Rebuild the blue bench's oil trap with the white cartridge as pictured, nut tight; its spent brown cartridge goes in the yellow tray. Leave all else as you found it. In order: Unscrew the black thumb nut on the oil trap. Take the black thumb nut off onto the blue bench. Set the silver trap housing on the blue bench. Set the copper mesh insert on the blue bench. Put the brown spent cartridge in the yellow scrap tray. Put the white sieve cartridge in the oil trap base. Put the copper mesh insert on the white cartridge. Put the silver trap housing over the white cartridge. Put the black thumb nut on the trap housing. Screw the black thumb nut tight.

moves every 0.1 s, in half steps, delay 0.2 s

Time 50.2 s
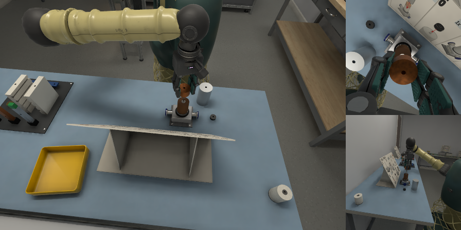C557 R513616354500600500404500471043e398583386

R411548524e425562553
R423568523e433566550
R441584517e447562543
R455594513e457560536
R470600509
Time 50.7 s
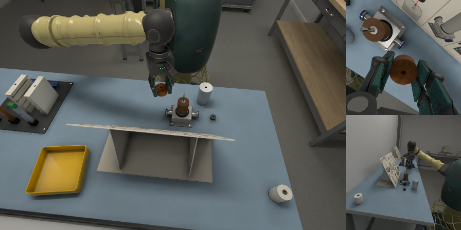C557 R491628360501600500404501471043e379599399

R479598508
R491582504
R497562502
R501540502
R501524502
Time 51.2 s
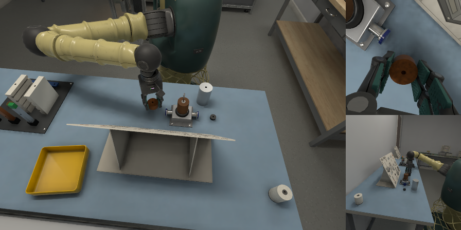C557 R484654362500600500404500472043e373609405

hold
R500502500
hold
hold
R500502500500500500525
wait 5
